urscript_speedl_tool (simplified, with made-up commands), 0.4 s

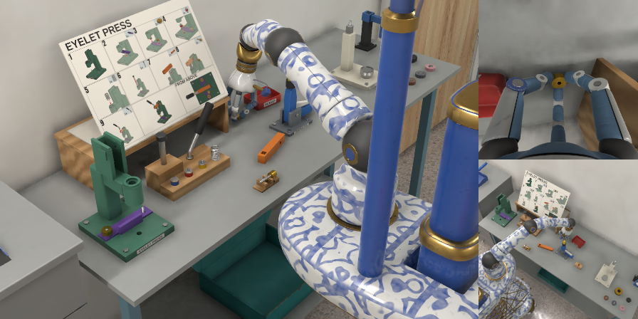R -33 1015 1734, -21 98 -6, -93 -22 -30, 22, tips 0 -18 146, 17 10 147, -16 9 147. Base. Camera 1033, -1 56 83, 100 2 0

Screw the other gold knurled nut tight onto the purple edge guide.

speedl(in_tool([0.001, 0.003, -0.007, 0.00, 0.00, 0.00]), a=5)
rq_move(246)
set_thumb([0.000, 0.025, -0.010])
set_index([-0.031, -0.015, -0.015])
set_middle([0.019, -0.013, -0.013])
set_base([0.000, 0.000, 0.000])
